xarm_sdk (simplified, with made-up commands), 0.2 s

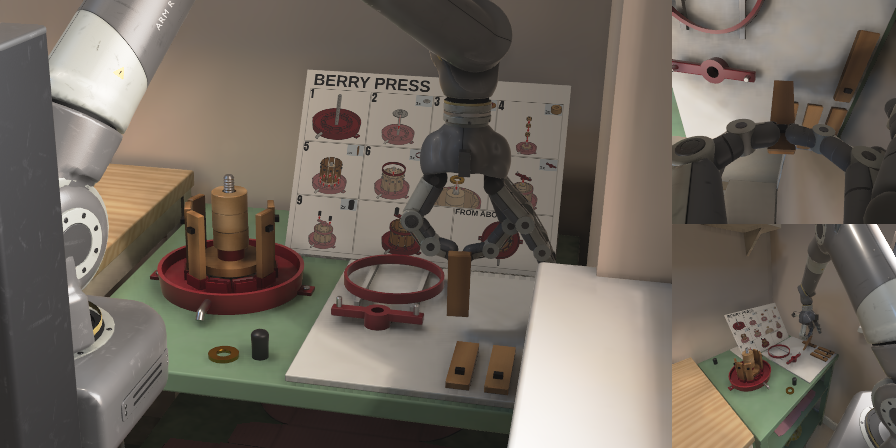R 512 -353 128, -9 -2 -100, 11 -99 1, 5, tips 0 -16 158, 30 110 168, 0 12 160, -30 111 167. Base. Camera -818 -510 683, 91 22 -36, 24 -97 1
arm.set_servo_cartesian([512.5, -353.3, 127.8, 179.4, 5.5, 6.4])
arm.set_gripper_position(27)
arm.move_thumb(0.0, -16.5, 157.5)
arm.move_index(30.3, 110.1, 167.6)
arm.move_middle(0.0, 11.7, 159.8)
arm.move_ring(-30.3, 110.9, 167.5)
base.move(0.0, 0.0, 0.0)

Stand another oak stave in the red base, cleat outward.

arm.set_servo_cartesian([520.1, -340.9, 144.5, 179.4, 6.6, 3.8])
arm.set_gripper_position(0)
arm.move_thumb(0.0, -12.0, 155.6)
arm.move_index(30.3, 105.1, 171.1)
arm.move_middle(0.0, 4.7, 156.8)
arm.move_ring(-30.3, 104.9, 171.5)
base.move(0.1, 0.0, 0.0)
